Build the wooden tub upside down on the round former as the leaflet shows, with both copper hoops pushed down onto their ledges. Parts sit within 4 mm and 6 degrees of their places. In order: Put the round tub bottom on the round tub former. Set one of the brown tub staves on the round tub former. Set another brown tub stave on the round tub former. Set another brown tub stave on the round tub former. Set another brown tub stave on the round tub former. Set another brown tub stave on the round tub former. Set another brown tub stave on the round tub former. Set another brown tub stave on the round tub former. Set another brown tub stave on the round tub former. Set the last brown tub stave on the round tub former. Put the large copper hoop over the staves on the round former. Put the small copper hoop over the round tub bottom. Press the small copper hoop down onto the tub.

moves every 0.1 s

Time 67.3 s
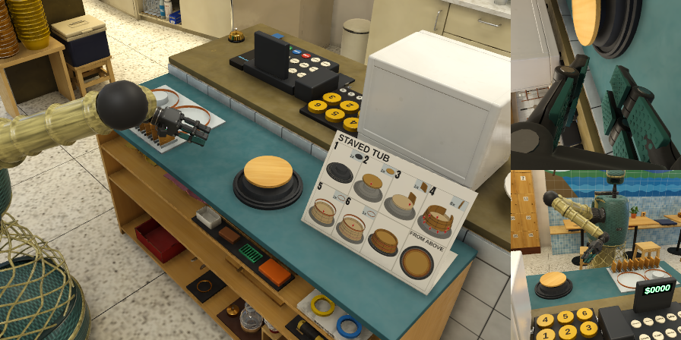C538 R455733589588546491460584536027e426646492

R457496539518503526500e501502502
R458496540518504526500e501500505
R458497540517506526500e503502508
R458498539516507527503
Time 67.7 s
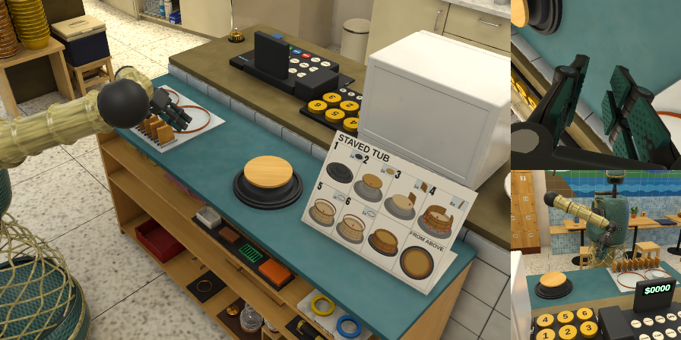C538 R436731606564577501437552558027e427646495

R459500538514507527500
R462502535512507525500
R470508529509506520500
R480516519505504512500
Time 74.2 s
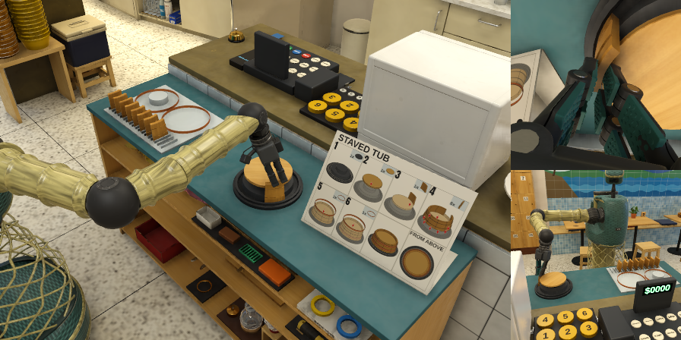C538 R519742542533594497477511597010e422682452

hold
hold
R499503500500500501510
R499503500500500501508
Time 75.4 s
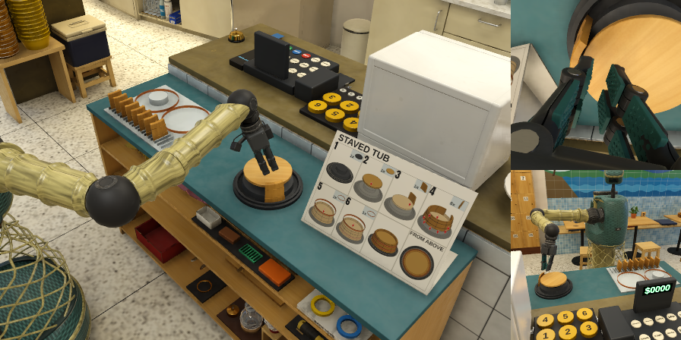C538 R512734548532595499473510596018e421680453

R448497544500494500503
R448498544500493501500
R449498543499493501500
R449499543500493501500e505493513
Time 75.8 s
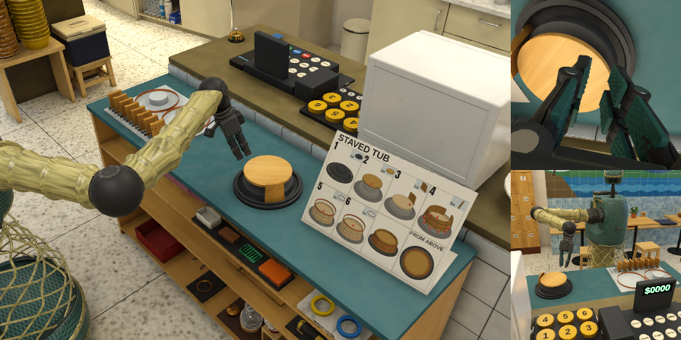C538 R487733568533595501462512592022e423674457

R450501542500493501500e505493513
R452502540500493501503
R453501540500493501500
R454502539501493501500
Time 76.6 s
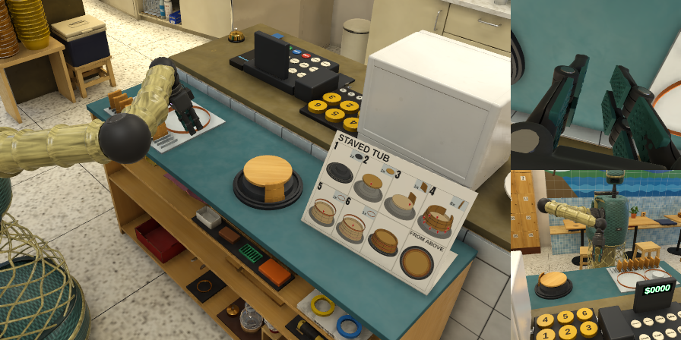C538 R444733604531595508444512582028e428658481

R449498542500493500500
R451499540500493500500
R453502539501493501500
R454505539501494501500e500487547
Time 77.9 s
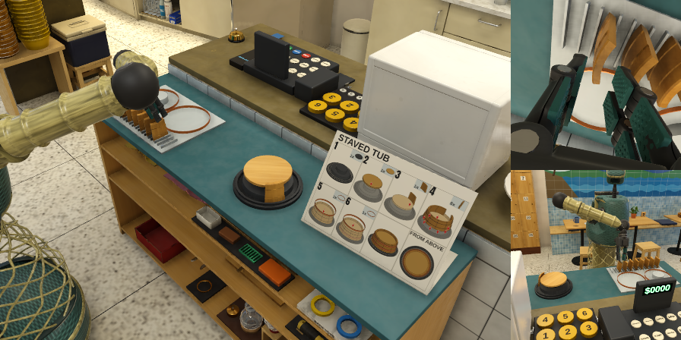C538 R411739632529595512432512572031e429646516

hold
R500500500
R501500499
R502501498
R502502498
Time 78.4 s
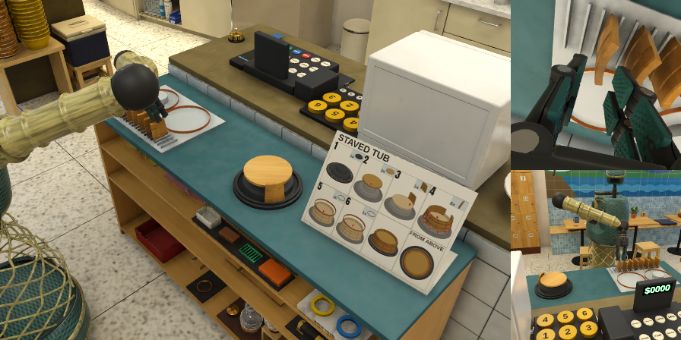C538 R412739631529595512432512572031e429647515

R502502498
hold
hold
hold
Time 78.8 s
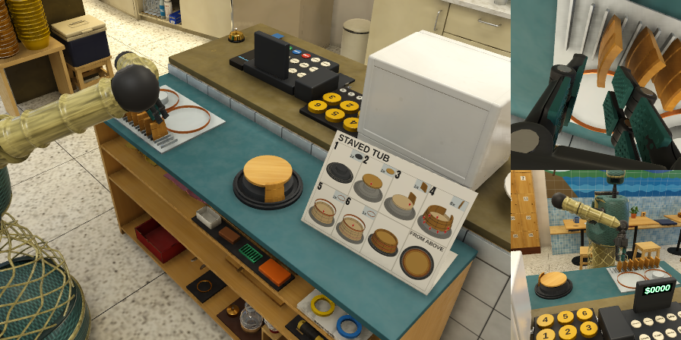C538 R412740631529595512432512572031e429647514

R499505502500500500493
R500509503500500500487
R500508503
R500504502500500499482
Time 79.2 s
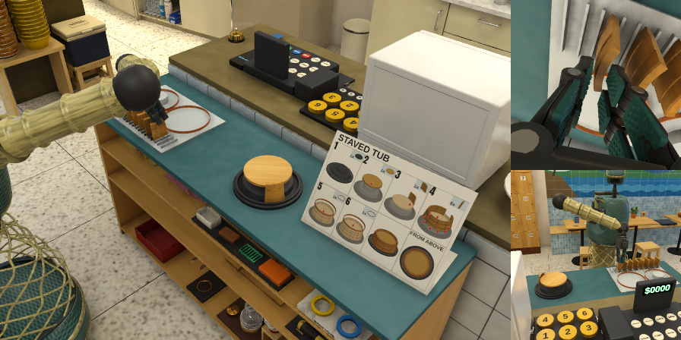C538 R412743632529595512432512572018e430648516

R500502500
hold
hold
R500499500
R500488499
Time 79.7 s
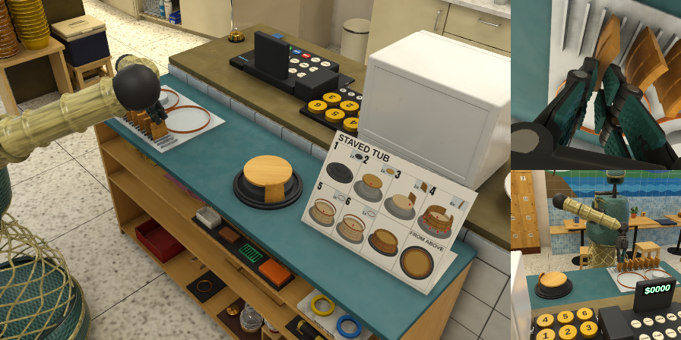C538 R412742632530595512432512572010e430648517

R502474498
R509462490500503500500
R518457480500507500500e496494467
R528463469500511501500
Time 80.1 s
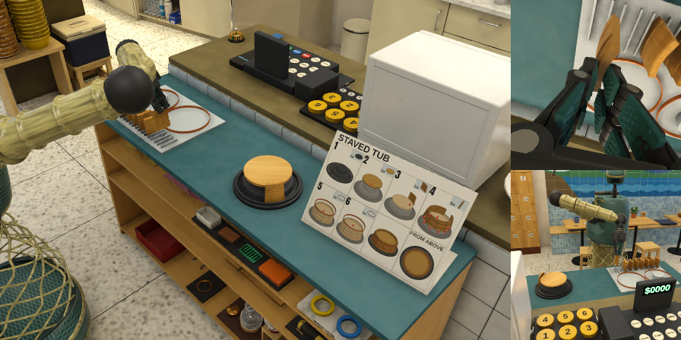C538 R418726625531595511437511577010e428644507

R536474462500514500500
R540486458500516500500
R542496455499517500500
R543500454499517500500e499521461
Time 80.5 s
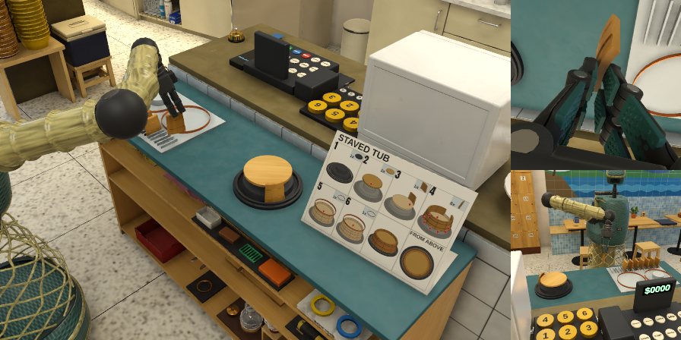C538 R436721606531595504457511590010e427649488

R543501454499518499500e499524463
R543501454499518499500e497522465
R542501454499517499500
R542500454499518500500
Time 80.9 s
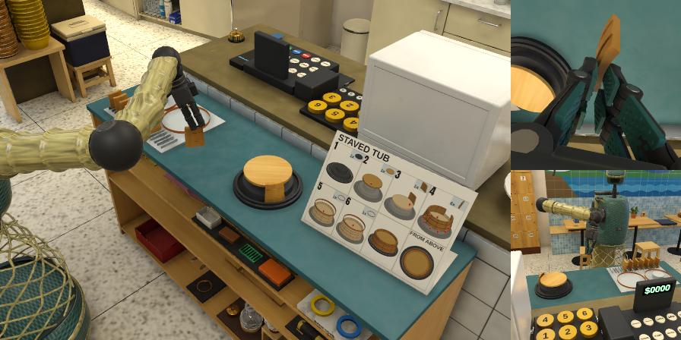C538 R455721586531595495482511598010e425659471

R542501453499518500500
R543501454499518499500
R542500454499518499500
R541500454499517499500
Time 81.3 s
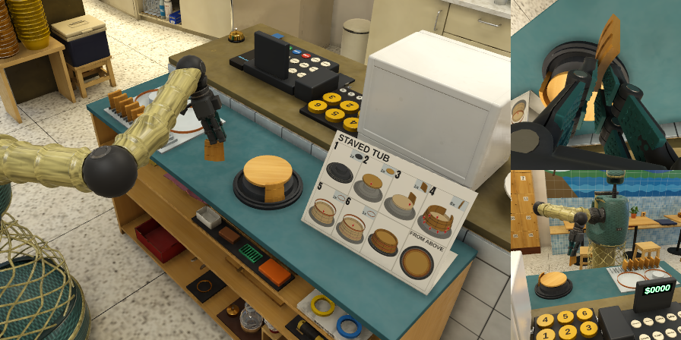C538 R471721568529595488506511599010e423668459

R542500454499517499500
R542500454499518499500
R541501454499518499500
R539503456499516499500
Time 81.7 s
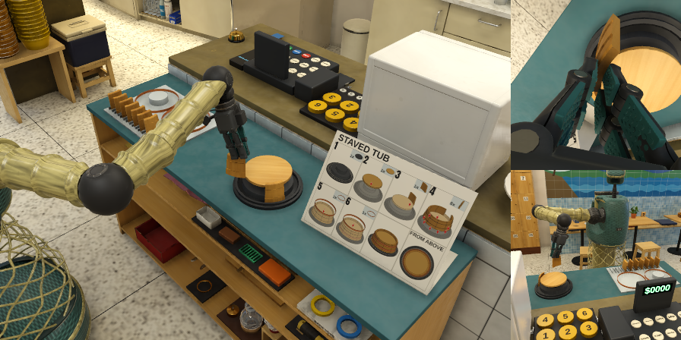C538 R492722545524595480534512593010e421675453

R536506461499514499500
R527513473499509499500
R515517486499504499500
R506511495
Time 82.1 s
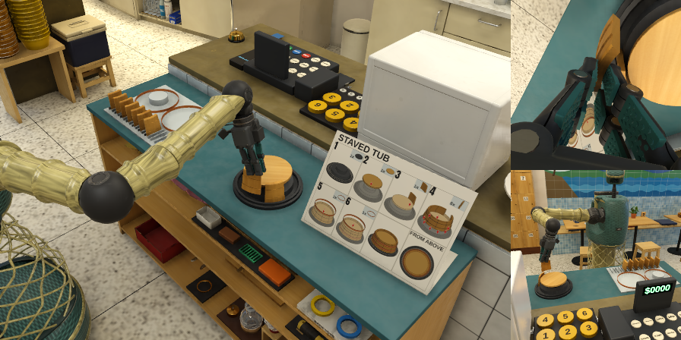C538 R502728535521595476545512589010e420678451

R500502500
hold
hold
R496497504500501500500
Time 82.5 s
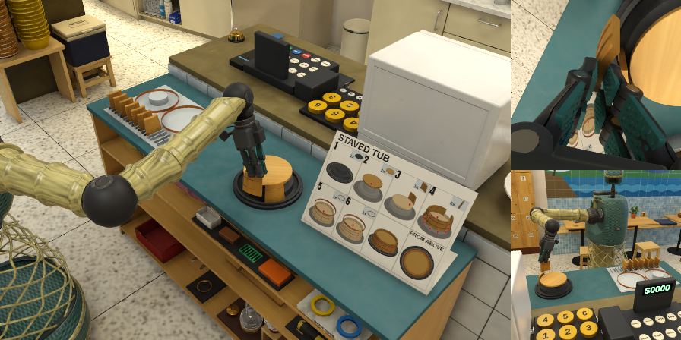C538 R503728534522595476545512589010e420678451

hold
R498502506499500500500
R500510510e504503506
R502517514498499500500e505501509
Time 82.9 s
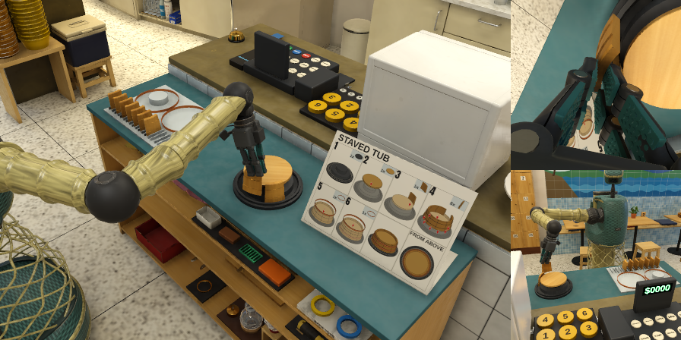C538 R503731538521594475545513588010e421677453

R503522514e506498512
R503520512499499499500
R503518507
R503515502501499500500
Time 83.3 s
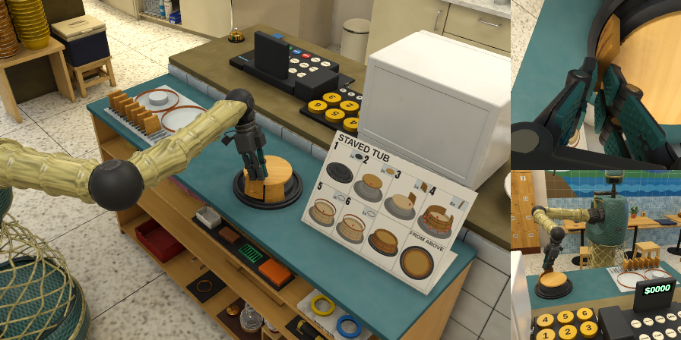C538 R504738542522594473544514589010e424675458

R503513500
R502509499
hold
hold
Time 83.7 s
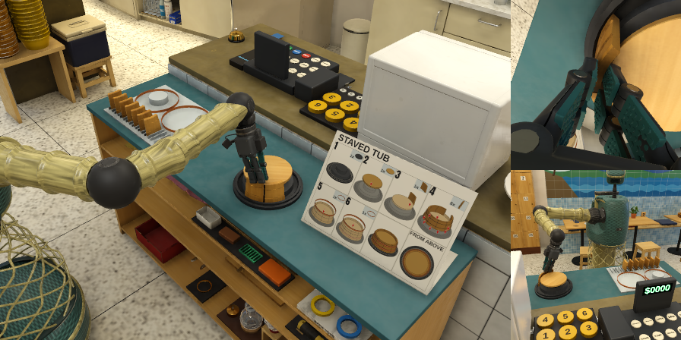C538 R504741542522594474544514589010e424676458

hold
hold
R501501499501499499500
R502502498501498499500
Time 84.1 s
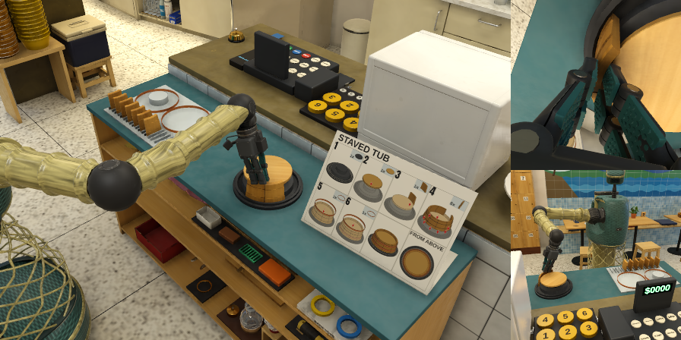C538 R505742542522594476543513590010e424677458

R502503498501498499500
hold
hold
R501503498500500499510
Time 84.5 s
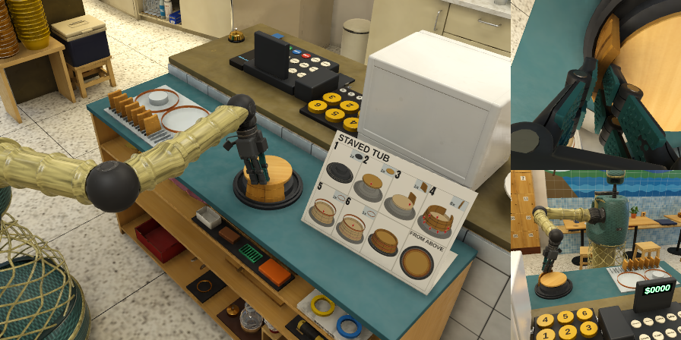C538 R505742542523595477542512590010e423677457

R501503499499500499508
hold
hold
R498497501
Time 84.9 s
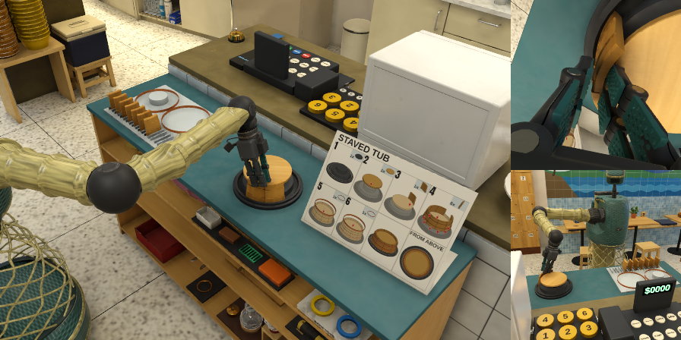C538 R506743541523594476542512590018e423677457

R497485502500499500500
R494473506500498500500
R480475520500494500500
R465484534500489500503
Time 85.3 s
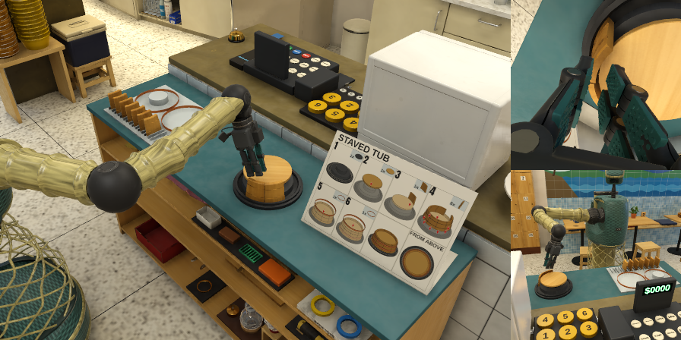C538 R502735545524595478537512592018e423675457

R456492542500486500500
R452496546500485500503
R452498547500484500500
R452499547500484500500
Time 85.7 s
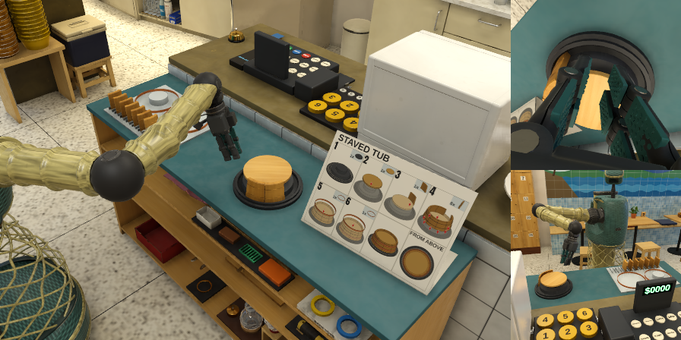C538 R480733566530594484513512598022e424670461

R453500546500485501500
R454500544500485501500e505489518
R455501544501484501500e505489520
R456503542501484501503e505487524
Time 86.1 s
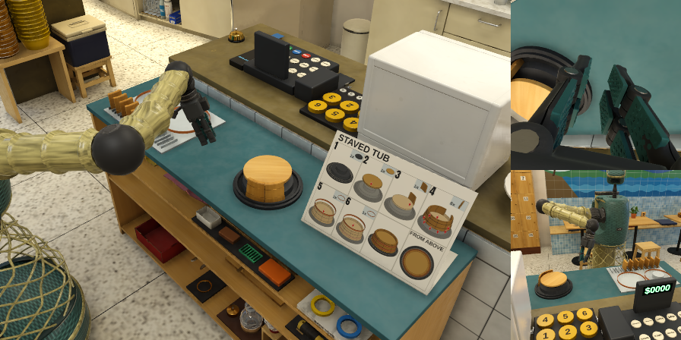C538 R459732586533594491490513599022e426663471

R458503541501484501500e505484528
R456502543500484501500e505483532
R453499545500484501500
R452499545500484501503
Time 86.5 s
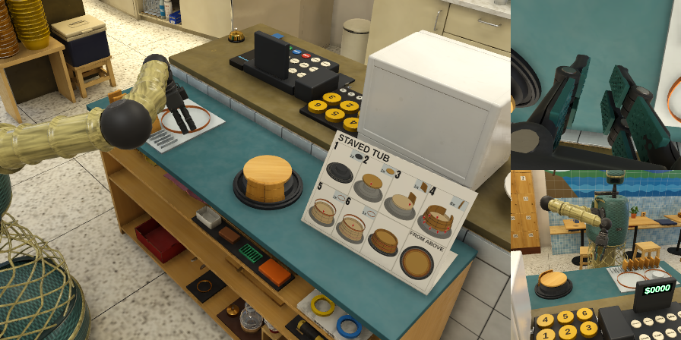C538 R440733605533594499466513593027e428654486

R453499545501484501500
R454500544501485501500
R453500544500484501500e500485545
R453500545500484501500e499488546
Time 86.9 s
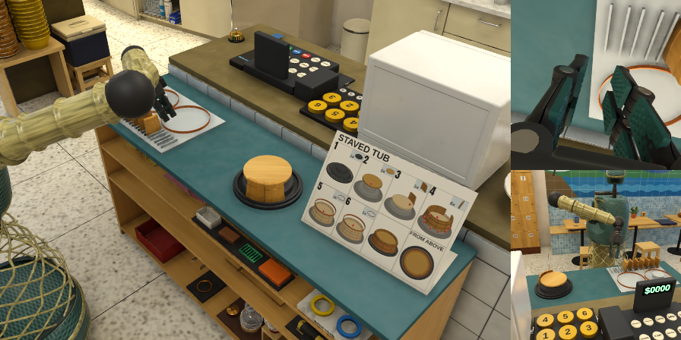C538 R419732624532594506445513583028e428646505

R455503543501485501500e497489546
R459507538501487500503e496492543
R471515527501491500500
R484519516
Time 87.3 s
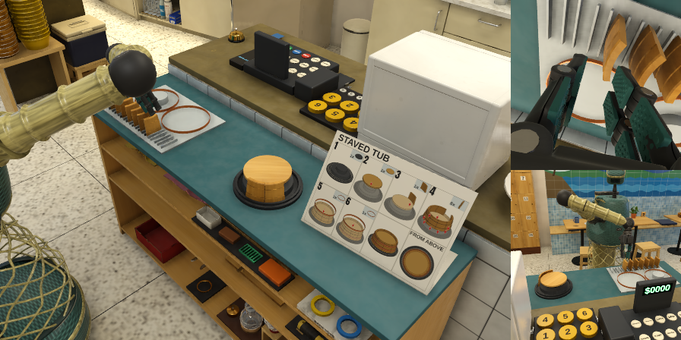C538 R405736637531594512433513573031e427642524

R493514506500498501500
hold
hold
hold
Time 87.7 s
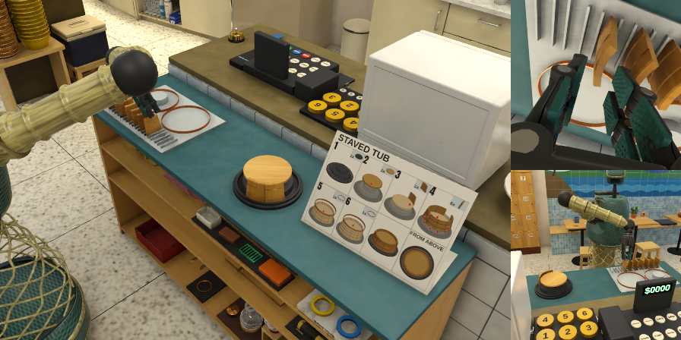C538 R403739639530595512432512572031e427643527

hold
R500500501
hold
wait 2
R502506501501500500493
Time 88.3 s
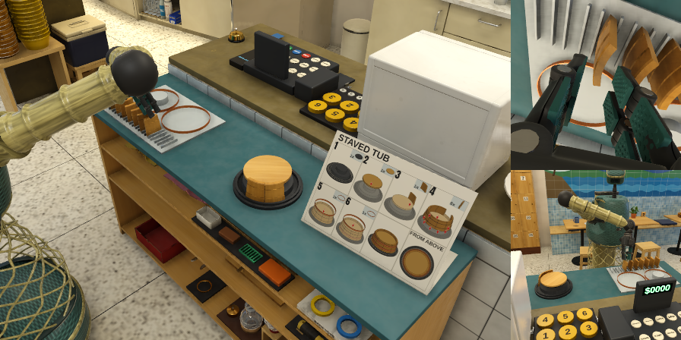C538 R403739639530595512432512572031e427643527

R504512502501500500487
R503510502
R501504502500500500482
R500501501
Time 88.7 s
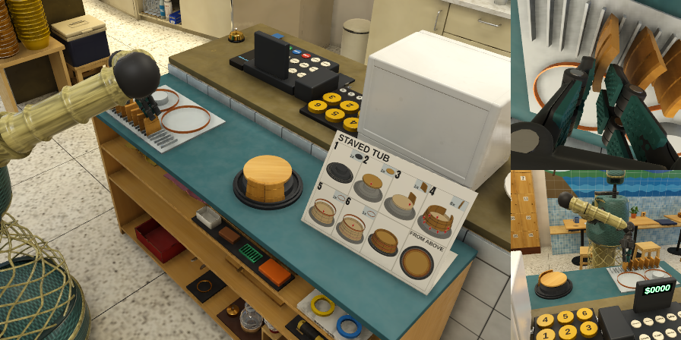C538 R405743640530595513432512572010e428645528

hold
hold
R500498500
R500487499
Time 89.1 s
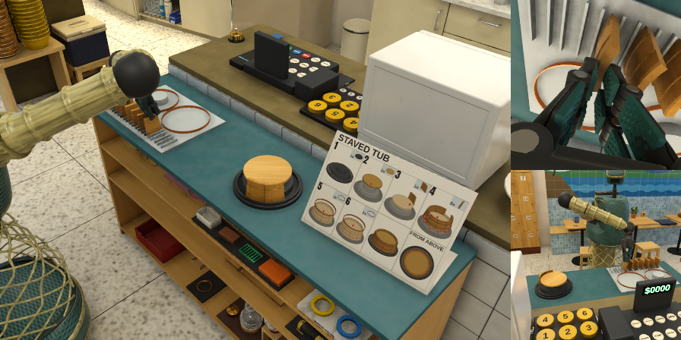C538 R405742640530595513432512572010e428645528

R502472497500502500500
R510460488500507500500
R520456478500512500500e496489468
R531463467500518500500e498496462
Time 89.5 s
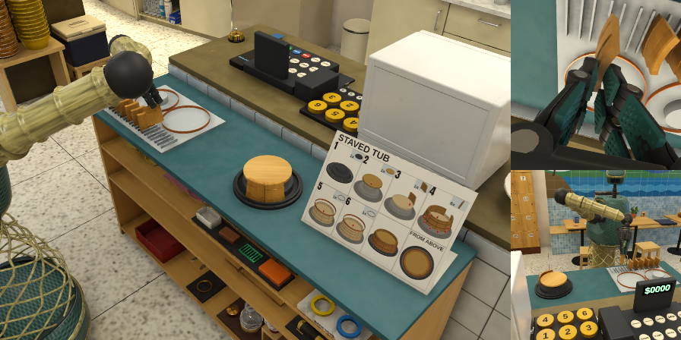C538 R411725633531594510442511581010e426640518

R539475458499524500500e499500460
R543488454499528500500e500505462
R545497452499530500500e501510463
R545501451499531500500e501513464
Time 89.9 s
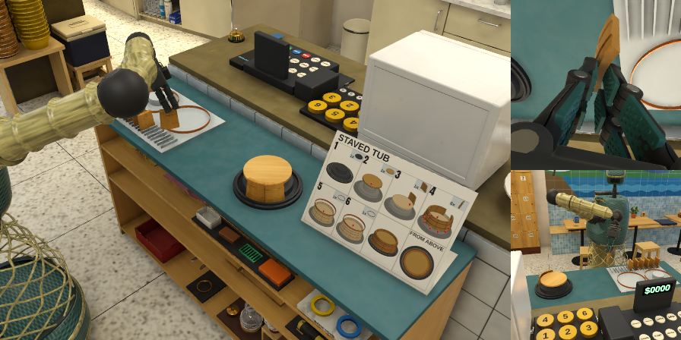C538 R428721615532595497474511596010e426642500

R545501450499531500500
R544500450499531500500
R544500451500531500500
R544501451500531499500
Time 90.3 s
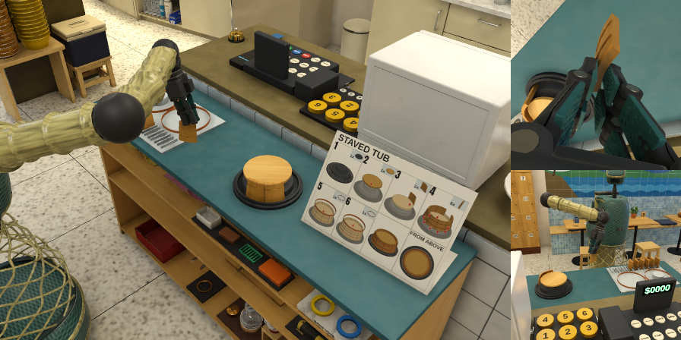C538 R450721591525595482526511596010e426649484

R543501450499531499500
R543500450499531500500e499520474
R543500451499531500500
R543501451499531499500
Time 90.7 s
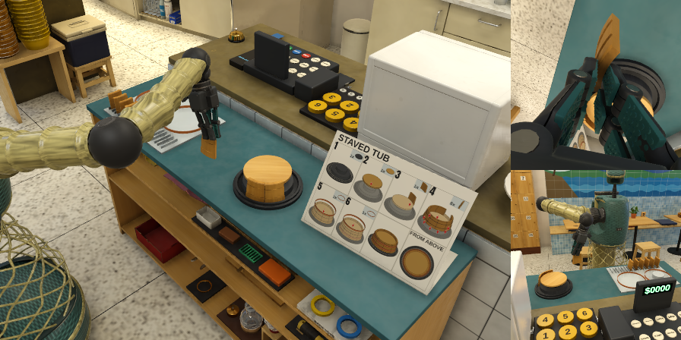C538 R469721569514595472567512574010e425657472

R541501451499530499500
R539503454499528500500
R536507459499524500500
R526514472499516499500
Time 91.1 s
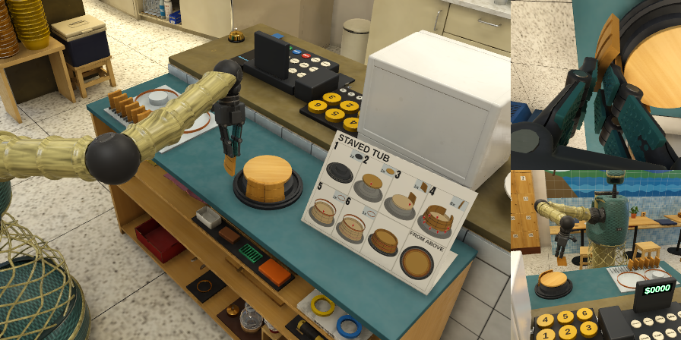C538 R485723550502595469590513543010e424663465

R516518485499508499500
R507512494
hold
R498499501
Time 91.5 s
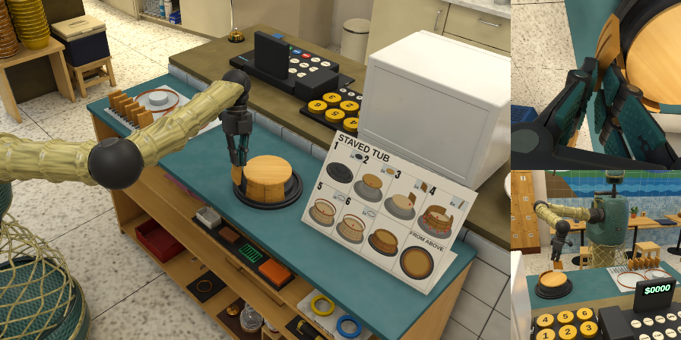C538 R489728547501595468591512539010e424665464

hold
hold
hold
R498498501
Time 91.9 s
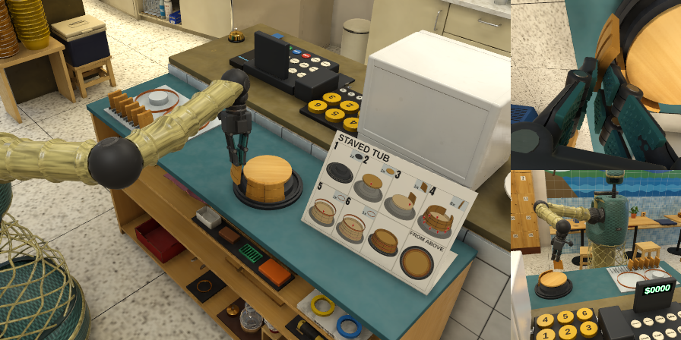C538 R488727548501595468591512539010e424665464

R498499501
R498500501
hold
hold
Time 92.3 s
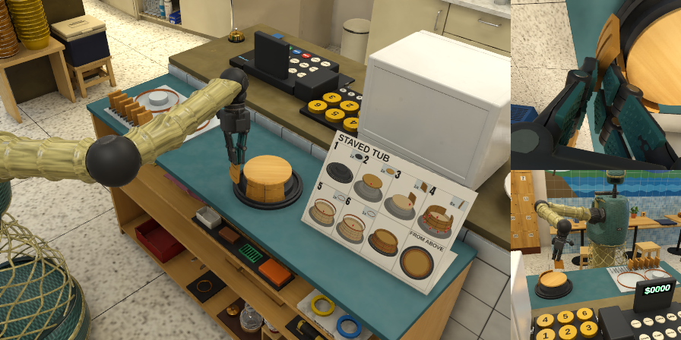C538 R487727548501595468591512539010e424665464

R506509501
R509517504
R511522506499500499500
R511522505
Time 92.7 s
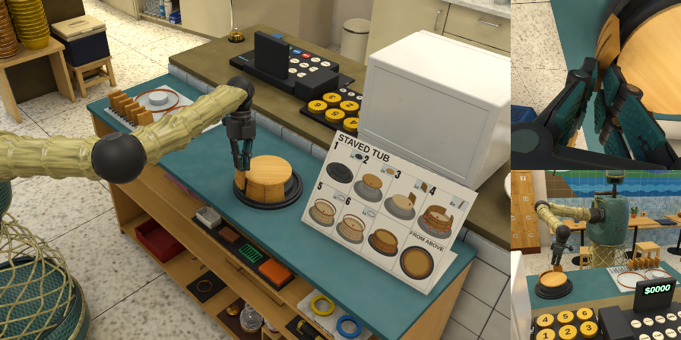C538 R492735550501594467591513539010e426665468

R508518504500499499500
R505515502
R503512500500499499500
R502509500
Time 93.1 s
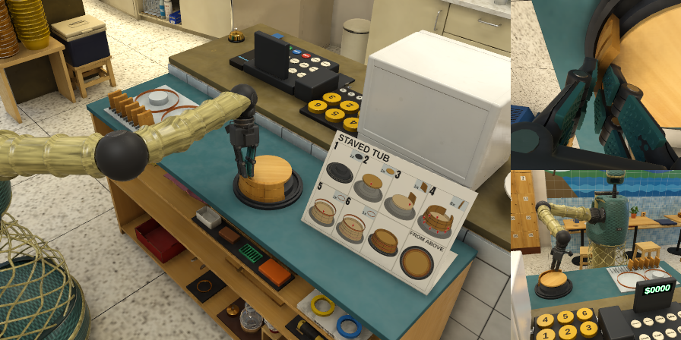C538 R494742550502594467591512540010e427666471

hold
R499502500
hold
hold
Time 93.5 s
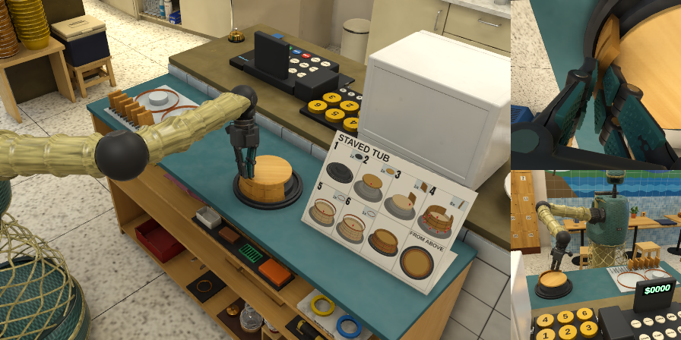C538 R494742550502594467591512540010e427666471

R499502500500500501510
R499502500500500500508
hold
hold
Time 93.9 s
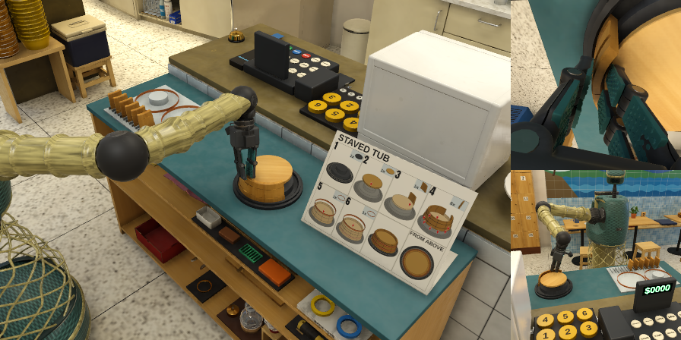C538 R494743550502594467591512540018e427666471

R499492501
R499479501
R490473510500495500500
R475479525500486500500
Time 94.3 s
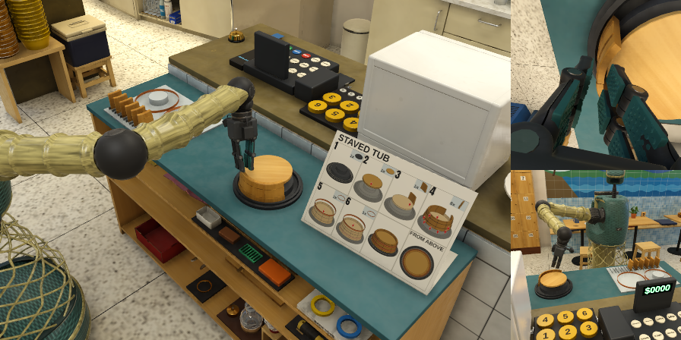C538 R493736552503594467590512543018e426664471

R464488536500479500503e500493505
R458494542500476500500e501493509
R455497545500475500500e502491513
R455499546500475500500
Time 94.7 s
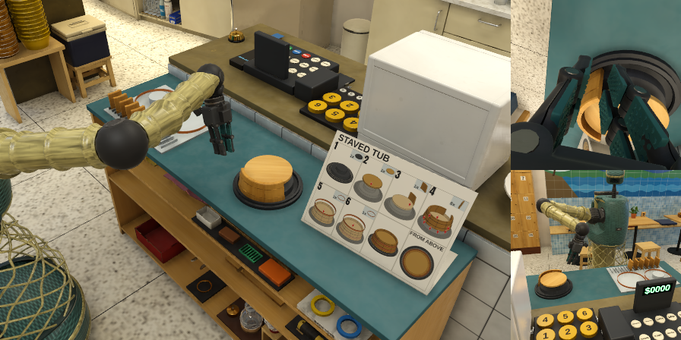C538 R473733572516594471566511574021e427660475

R455499545500475501500
R456500544500475501500
R457501543500475501503
R457501544500475501500
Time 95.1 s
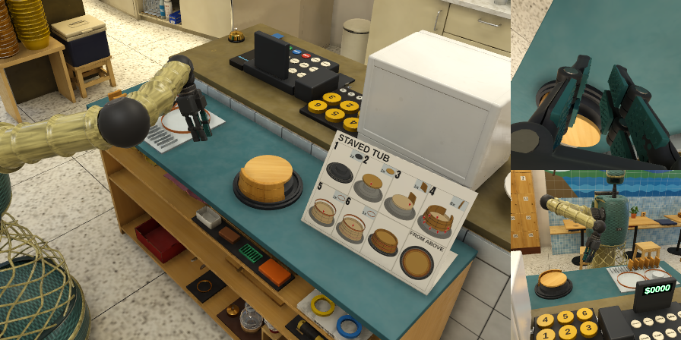C538 R454733591526594478533512594024e427653485

R455499545501475501503e502489528
R454498545501475501500e501489529
R455500545500474501500e500487533
R454500545500474500500e499487535
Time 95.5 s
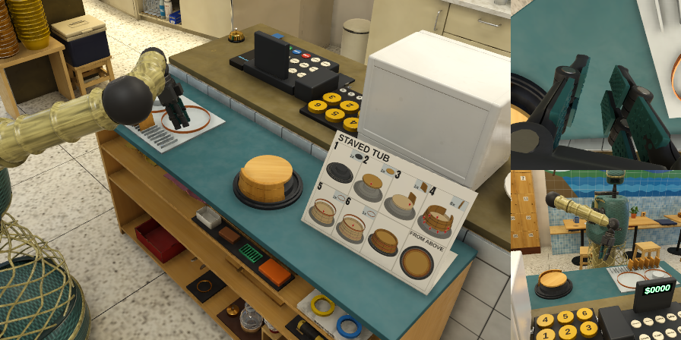C538 R434733611532594489495513599026e428647499

R454499545501475500500e498487536
R454499545501475501500e498489537
R454499545500474501504e497491539
R454500545500474501500e496492540
